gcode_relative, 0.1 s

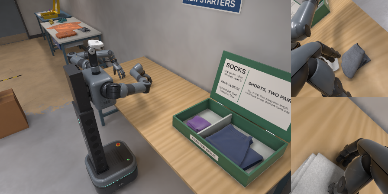R 563 175 32, -17 0 -99, 99 -1 -17, 52, tips 17 12 123, 27 81 125, 6 81 124, -16 81 121. L 346 329 128, 0 0 -100, -20 98 0, 96, tips 17 13 122, 29 -105 124, 6 -107 125, -18 -107 121. Base. Camera -310 -1376 1076, 40 72 -56, 85 -52 -6

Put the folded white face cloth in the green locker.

T1 G91 G1 X-1.0 Y0.2 Z-1.3 A0.0 B0.0 C0.0 S51.8
T2 G91 G1 X0.0 Y0.0 Z0.0 A0.0 B0.0 C0.0 S95.9
